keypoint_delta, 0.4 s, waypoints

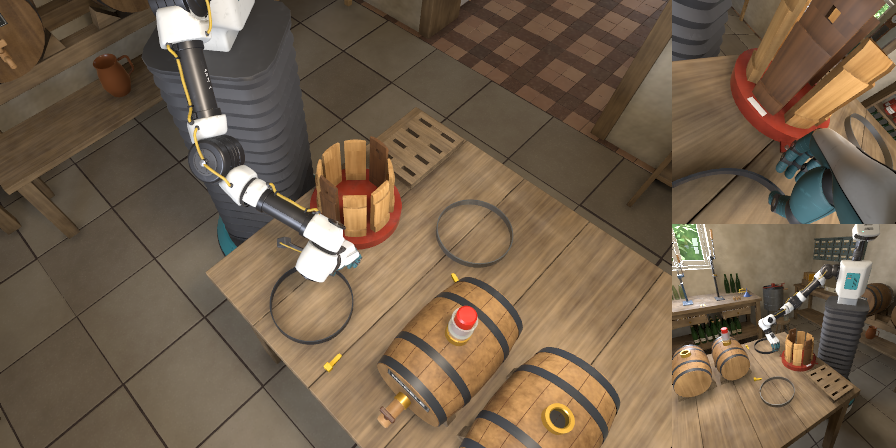R -54 1111 548, -3 100 -5, 51 6 86, 23, tips 15 28 124, 21 66 125, 4 66 125, -13 66 122, -28 68 109. Base. Camera 1909, -4 85 52, 100 5 0

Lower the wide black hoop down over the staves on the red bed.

R497524497508501513494499490t500506500i500492500m500493500r500489499l500491500
